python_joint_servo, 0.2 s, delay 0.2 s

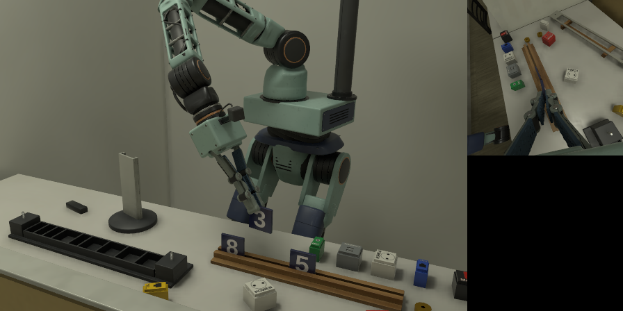R joints 29 60 56 102 -22 35 110, 508 250 144, -5 55 -83, 100 9 0, 5. Torso joints 373. Base. Camera 1156 740 515, -73 -61 -32, -64 77 0
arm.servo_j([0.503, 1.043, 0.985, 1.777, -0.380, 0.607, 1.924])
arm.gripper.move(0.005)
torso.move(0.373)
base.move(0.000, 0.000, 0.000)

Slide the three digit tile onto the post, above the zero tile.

arm.servo_j([0.563, 0.892, 0.928, 1.953, -0.292, 0.368, 2.109])
arm.gripper.move(0.000)
